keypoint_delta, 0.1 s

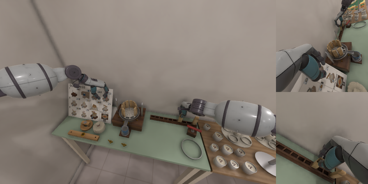R 358 640 516, 1 100 3, 23 -3 97, 5, tips 21 45 154, 34 71 155, 9 70 155. L -271 482 559, 0 100 1, -84 0 -54, 20, tips 22 -38 153, 33 -78 154, 9 -78 155. Base. Head 6 38. Camera 746, 0 62 79, 100 0 0

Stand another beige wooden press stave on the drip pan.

R500500500501500505499500495t503520492i498492497m499491496 L500500500496500498504500503t500500500i500499500 B500500500
